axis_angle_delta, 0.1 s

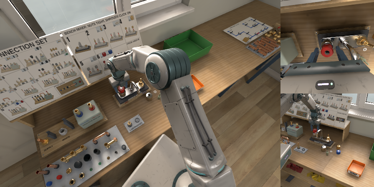R 242 590 120, 0 1 -100, 96 -27 -1, 58. Base. Head 41 58. Camera -25 196 797, 40 35 -85, 66 -75 0

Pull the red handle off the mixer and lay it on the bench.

position: 0.0 0.0 0.0; gripper: 1.8
base: 0.0 0.0 0.0
head: -0.1 0.0
